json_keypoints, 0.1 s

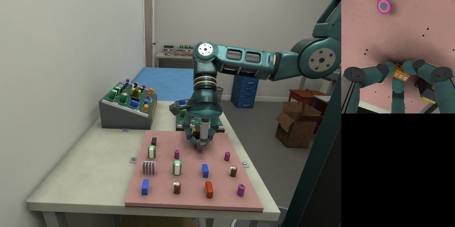R 416 -164 804, 0 0 -100, -43 -90 1, 13, tips 0 -13 152, 14 8 152, -13 7 153. Base. Camera 696 234 1100, -38 -83 -40, -91 41 3
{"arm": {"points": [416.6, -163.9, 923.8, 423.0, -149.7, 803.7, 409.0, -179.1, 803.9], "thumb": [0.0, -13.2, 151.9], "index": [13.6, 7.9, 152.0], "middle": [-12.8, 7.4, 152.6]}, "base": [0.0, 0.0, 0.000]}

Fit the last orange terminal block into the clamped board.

{"arm": {"points": [416.6, -164.0, 933.7, 420.3, -155.5, 813.6, 411.7, -173.5, 813.7], "thumb": [0.0, -6.7, 148.4], "index": [3.3, 2.3, 146.1], "middle": [-2.6, 1.9, 146.6]}}
